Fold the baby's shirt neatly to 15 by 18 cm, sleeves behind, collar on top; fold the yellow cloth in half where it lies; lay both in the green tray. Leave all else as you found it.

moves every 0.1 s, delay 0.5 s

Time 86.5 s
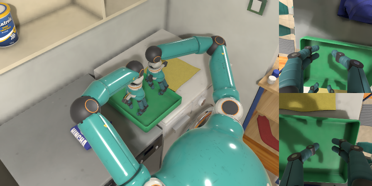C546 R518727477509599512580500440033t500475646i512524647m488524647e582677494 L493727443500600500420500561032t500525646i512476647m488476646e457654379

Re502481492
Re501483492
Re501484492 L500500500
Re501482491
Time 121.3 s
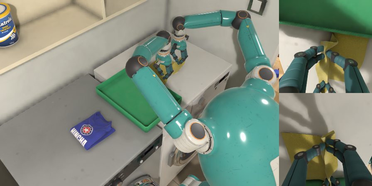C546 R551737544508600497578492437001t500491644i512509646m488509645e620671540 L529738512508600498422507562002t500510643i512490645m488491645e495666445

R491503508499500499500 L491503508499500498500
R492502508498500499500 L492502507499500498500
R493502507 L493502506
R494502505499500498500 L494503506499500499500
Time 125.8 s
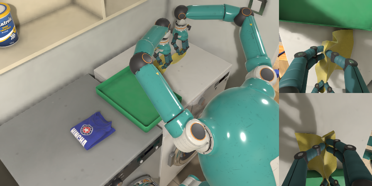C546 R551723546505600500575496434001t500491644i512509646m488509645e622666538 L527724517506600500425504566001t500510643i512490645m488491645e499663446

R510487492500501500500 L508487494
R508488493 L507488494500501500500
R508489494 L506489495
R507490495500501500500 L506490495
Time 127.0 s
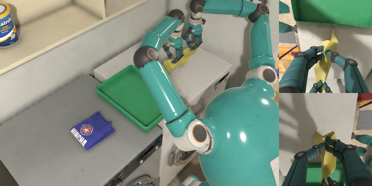C546 R565707536502600503572501431001t500491644i512509646m488509645e637660535 L539708509503600502427501569001t500510643i512490645m488492645e504652440

hold
hold
R502498498499500499500 L502498498498500499500
R504497496498500497500 L504496496497500498500
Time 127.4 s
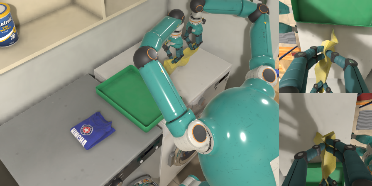C546 R565707536502600503572501431001t500491644i512509646m488509645e638660535 L539708509503600502428501569001t500510643i512490645m488492645e504651440

R507495495497500496500 L506495495497500497500
R508494494495500496500 L507495493496500496500
R509494493495500495500 L508494493495500495500
R509494493495500495500e499496498 L509494492495500495500
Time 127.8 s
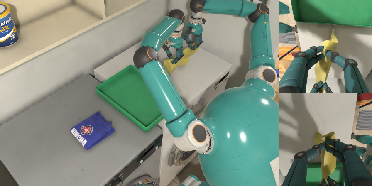C546 R565707536502600502572500431001t500491644i512509646m488509645e638660535 L539708508503600502428501569001t500510643i512490645m488492645e504651440

R509493493495501495500e499495497 L509494492495500495500
R509494493496501495500i500489495 L508494493496500496500
R507495494496500496500m500489495 L506496494496500496500i500511496
R505496496497500497500 L504497496497500497500
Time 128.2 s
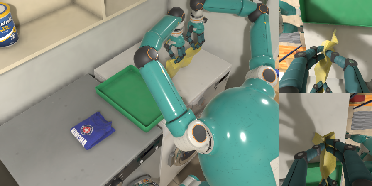C546 R568705533508600497572492431001t500491644i512509646m488509645e637660535 L542706506508600496428509569001t500509643i512490645m488491645e504652440

R503499498 L502498498m500509496
hold
hold
hold
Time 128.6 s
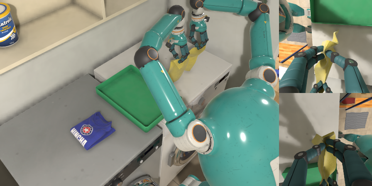C546 R572702530515599491571483431001t500491644i512509646m488509646e637658534 L545703503515598490429517568001t500509643i512490645m488491645e504652441

hold
hold
hold
hold
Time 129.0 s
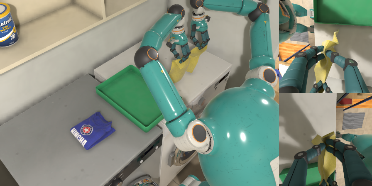C546 R573701529517598488570480432001t500491644i512509646m488509646e637658534 L547702502517598488429521568001t500509643i512490646m488491645e504653441

hold
hold
hold
hold
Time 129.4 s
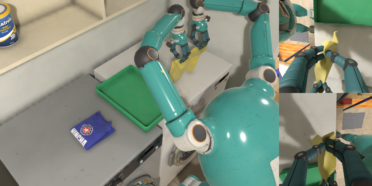C546 R573701529517598488570480432001t500491644i512509646m488509646e637658534 L547702502517598488429521568001t500509643i512490646m488491645e504653441

hold
hold
hold
hold
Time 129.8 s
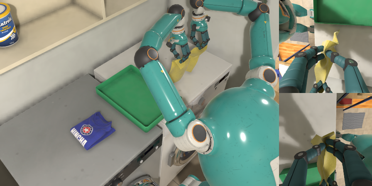C546 R573701529517598488570480432001t500491644i512509646m488509646e637658534 L547702502517598488429521568001t500509643i512490646m488491645e504653441

hold
hold
hold
hold
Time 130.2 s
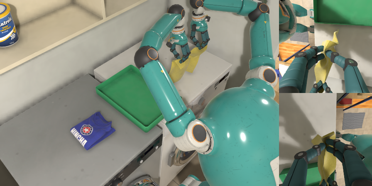C546 R573701529517598488570480432001t500491644i512509646m488509646e637658534 L547702502517598488429521568001t500509643i512490646m488491645e504653441

hold
hold
hold
hold
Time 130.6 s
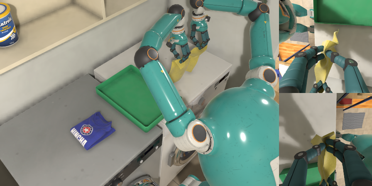C546 R573701529517598488570480432001t500491644i512509646m488509646e637658534 L547702502517598488429521568001t500509643i512490646m488491645e504653441

hold
hold
hold
R497501503 L497501502
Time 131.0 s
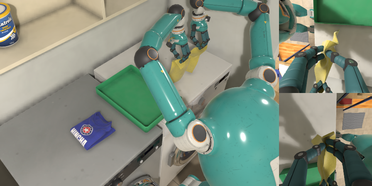C546 R573701529517598488570480432001t500491644i512509646m488509646e637658534 L547702502517598488429521568001t500509643i512490646m488491645e504653441

R495501506 L494502505
R493502508 L492503507
R493502509 L492503508
R493503509 L492503508
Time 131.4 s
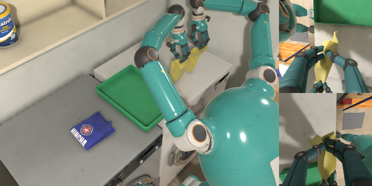C546 R573701529517598488570480432001t500491644i512509646m488509646e637658534 L547702502517598488429521568001t500509643i512490646m488491645e504653441

R492503509 L492503508501500501500m500510496
R491503509 L491504508
R491503510501500501500 L490504509
R491504511 L489504510501500501500
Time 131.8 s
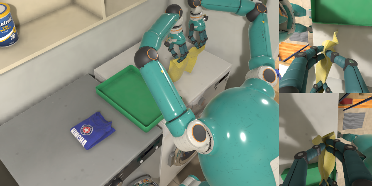C546 R571702532517598488570479432001t500491644i512509646m488509646e635659535 L544703504517598488429521568001t500509643i512490646m488491645e504654442

R491504511501500501500e492499499 L489503510
R491503511501500501500 L489503510501500501500
R490503512502500502500 L489504510501500502500
R490505513 L488504511502500502500
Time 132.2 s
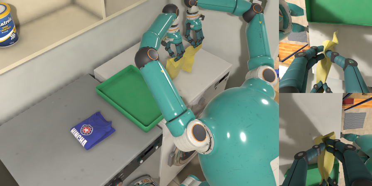C546 R568703535517598488570479432001t500491644i512509646m488509646e631659535 L541704507517598489429520568001t500509643i512490646m488491645e505656444

R490505512502500502500 L488505511502500502500
R489505512 L488506511
R490506512502500502500 L488506510501500502500
R490508512502500502500 L488507510502500502500
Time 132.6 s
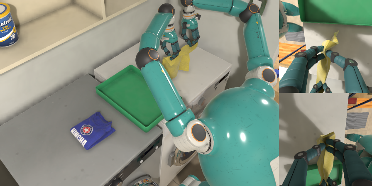C546 R563705540516598490571482432001t500491644i512509646m488509646e627660535 L536706513515598490429518568001t500509643i512490646m488491645e505658447

R490509512502500502500 L489509511503500502500
R490510511e492502500 L489510510
R490511510502500501500 L489510510502499501500
R491511510502500502500 L489511510503499501500
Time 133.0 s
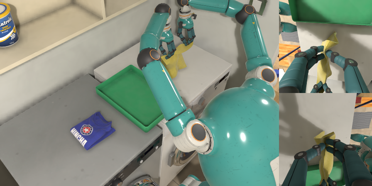C546 R558707546513599492571485431001t500491644i512509646m488509646e623661536 L531709518513599492429515569001t500509643i512490646m488491645e507660449

R492512510502500502500 L490512509502500501500
R492512509502500502500 L491512508502500502500
R493513509502500502500 L491512508
R493513508 L492513507502500501500t500487494
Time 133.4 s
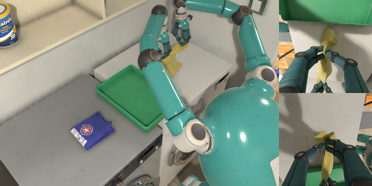C546 R553711550511599494572488431001t500491644i512509646m488509646e619663536 L526713522511599495429512569001t500510643i512490646m488492645e507663451

R493513508502500501500 L492514507503500501500
R494513507502500502500 L492513506
R495513506 L494512505502500501500
R496513506501500502500 L495512505
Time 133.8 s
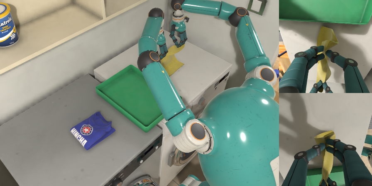C546 R549716554509600496572491431001t500491644i512509646m488509646e616665537 L522717526510600498428508569001t500510643i512490646m488492645e507666453

R497513505e501503501 L495512504501499501500
R497512504502500501500e500501500 L495512504501499502500
R497511503 L496512503
R498511503501501501500 L497512502501500501500
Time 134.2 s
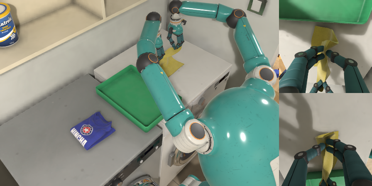C546 R546722557506600499572495431000t500491644i512509646m488509645e614668537 L518724529508600501428505569001t500510644i512490646m488492645e506669454

R499511503 L497511502502500501500
R499510503501500501500 L497510502e498500499
R499509502501500501500 L497509502
R500506501
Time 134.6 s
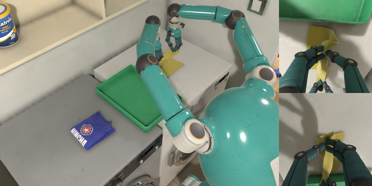C546 R544727559505600500573497431000t500491644i512509646m488509645e613670538 L517728531507600503428503569001t500510644i512490646m488492645e505672455

L499502500
hold
hold
R502501500 L501501499
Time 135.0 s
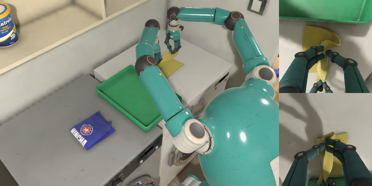C546 R543732560503600502572499431000t500491644i512509646m488509645e613672539 L516734532505600504428501569001t500510644i512490646m488492645e504674455

R503502498 L502502498
R504503497499500499500 L502503497499500499500
R504504496 L503503496
R504505495499500499500 L504505496499500499500
R504505495499500498500 L504505496499500499500
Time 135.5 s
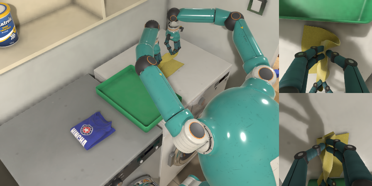C546 R543733560503600502572499431000t500491644i512509646m488509645e613672539 L515735532505600504428501569001t500510644i512490646m488492645e504674455

R504506496 L504506496499500498500
R504506496498500499500 L504506496
R504506496 L503507497499500499500
R503506497499500499500 L502506498498500499500i500511495
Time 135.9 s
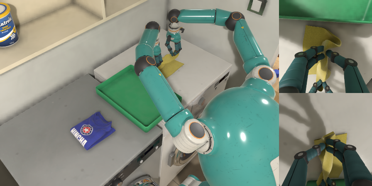C546 R544735559504600501572498431000t500491644i512509646m488509645e614673539 L517736531506600504428502569001t500510644i512490646m488492645e504674454

R502505498 L502505498
R502504499 L502505498
hold
hold
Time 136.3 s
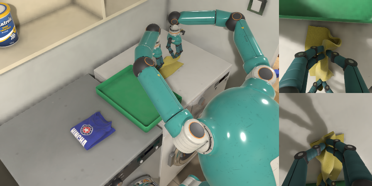C546 R546738557506600499572495431000t500491644i512509646m488509645e615674540 L519739529508600502428504569001t500510644i512490646m488492645e502675454

hold
hold
R501498499499501499500t500512494i500491496m500491496 L500500499t500489495i500510496m500508497
R502497498t500504498i500497499m500497499 L501498498t500496498i500503498m500502499
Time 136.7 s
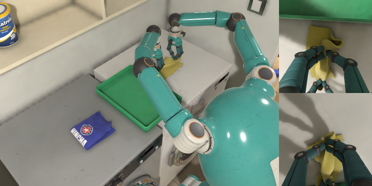C546 R547739556507600498572494431000t500491644i512509646m488509645e616674540 L520740528510600501428506569001t500510644i512490646m488492645e502676454

R502496498500500500500t500492501i500507501m500507501 L501497498t500507501i500494500m500492501
R502495498i500506501 L502497498t500508502i500494501m500492502
R502496498t500486501i500513501m500514501 L502497498t500514502i500488501m500487502
R501498498t500495501i500505501m500506501 L502498498t500507501i500494501m500493501
R501499498t500492500i500508500m500508500 L502498498t500507500i500492500m500492500
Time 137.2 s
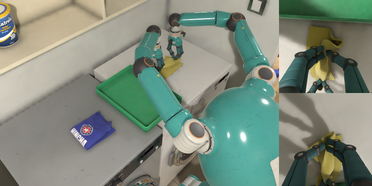C546 R547739555507600498572493431001t500491644i512509646m488509645e615674540 L520740528510600501428506569001t500510644i512490646m488492645e502675454

R502499498t500496500i500504500m500504500 L502499498t500503500i500496500m500497500
R502499498t500493500i500507500m500506500 L502499498t500505500i500494500m500495500
R502499498t500497500i500504500 L502499498
R502498498t500495500i500506500m500506500 L502499498t500505500i500494500m500495500
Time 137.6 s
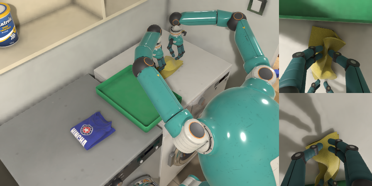C546 R548738555507600498572493431016t500483645i512516647m488516646e617674540 L521739527509600501428506569017t500518645i512484646m488483647e501674453

R502498498i500504500m500504500 L502499498i500497500
R502499498t500495500i500505500m500505500 L502499498t500505500i500495500m500495500
R502500498e502497499 L502499498i500497500
R502499498t500495500i500505500m500505500e502497499 L502499498t500505500i500495500m500495500
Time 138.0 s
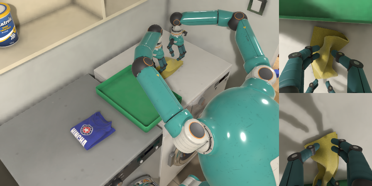C546 R549737554507600498572493431030t500476645i512522647m488523647e618673540 L521738526509600501428506569030t500524646i512477647m488477647e501673452

R502498498e502497499 L502498498
R501496499t500497500i500503500m500503500 L501495499t500503500i500496500m500496500
R500493500t500497500i500503500m500503500 L500493501t500503500i500497500m500497500
R499490501 L499490501
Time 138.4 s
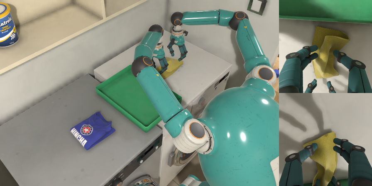C546 R550736553507600498572493431042t500470645i512529647m488529647e619673540 L522738525509600501428506569041t500530646i512471647m488471647e501673452

R498488502t500497500i500503500m500503500 L499488501t500503500i500498500m500498500
R498487502t500498500m500502500 L498486502t500502500i500498500
R498486501t500498500m500502500 L499486502t500502500i500497500m500498500
R498486501 L499487501i500498500m500498500
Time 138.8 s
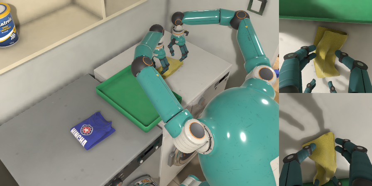C546 R551736552507600498572493431051t500466645i512533647m488533647e620671540 L523737525509600501428506569050t500534646i512467647m488467647e500672451

R499488501i500502500m500502500 L499488501t500502500i500498500m500498500
R499490502t500499500 L499489501t500501500
R499492502 L499492501
R499495501 L500496501
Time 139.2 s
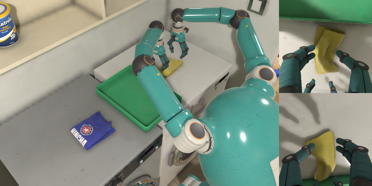C546 R550730553507600498572493431056t500463645i512536647m488536647e619670539 L522732525509600501428506569055t500537646i512465647m488465647e502670451

hold
R500500500 L500500500
hold
L499500500
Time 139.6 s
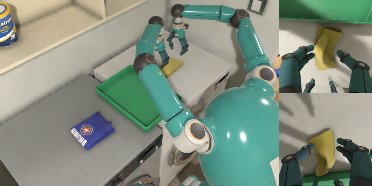C546 R549725553507600498572493431059t500462645i512538647m488538647e618669539 L522726526509600501428506569059t500539645i512462647m488463647e503669451

R495500503501500501500 L496501500
R490501505 L493501501501500501500
R486502507501500502500e489499497 L491502501501500502500
R483503508501500503500 L490503501501500502500
R482503509502500503500 L489505501502500503500
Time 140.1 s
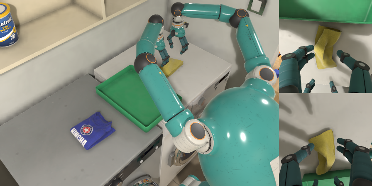C546 R549724554507600498572493431060t500461645i512538647m488538647e618668538 L522725526509600501428506569059t500539645i512462647m488463647e504668452

R482505510502499503500 L488506502502500503500
R482508509502500504500 L488506502502500503500
R483509508503500504500 L490507502502500503500
R486510507503500504500 L492509501502499504500
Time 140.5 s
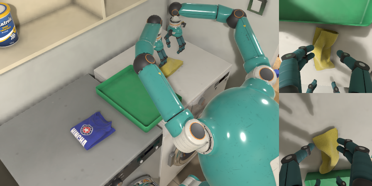C546 R544724556505600499572496431060t500461645i512538647m488538647e614668538 L519726526507600502428504569059t500539645i512462647m488463647e503668451

R489511506502500504500 L493509501502499504500
R491512504502500503500 L494509502
R492513503 L495509502501500502500
R494515502 L497509502
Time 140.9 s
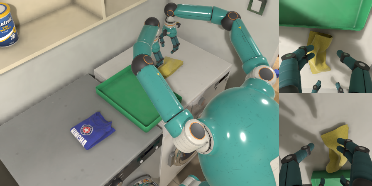C546 R536727560500600502572501431060t500461645i512538647m488538647e608671537 L513728527503600505428499569059t500539645i512462647m488463647e501669450

R496516502e498505500 L498509501
R498515501e498503500 L499508501
R499511500 L499507500
R499506499
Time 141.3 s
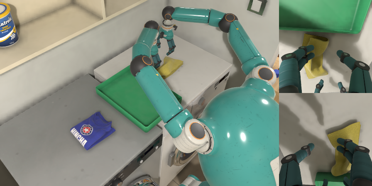C546 R531732562495600505572507431060t500461645i512538647m488538647e606674537 L510732528498600507428494569059t500539645i512462647m488463647e499670450

L500501500
R500500500
hold
hold
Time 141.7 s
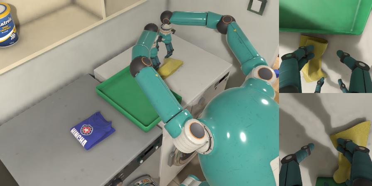C546 R530738563495600505572507431060t500461645i512538647m488538647e604676537 L510736528497600507428493569059t500539645i512462647m488463647e499671450

R500501500
R500502500
R500502500
R500502500
R500503500
R500503501
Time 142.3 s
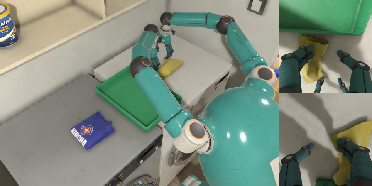C546 R530740563495600505572507431060t500461645i512538647m488538647e603677538 L510737528497600507428493569059t500539645i512462647m488463647e499672450

R500503501
R500503500
hold
R500502500
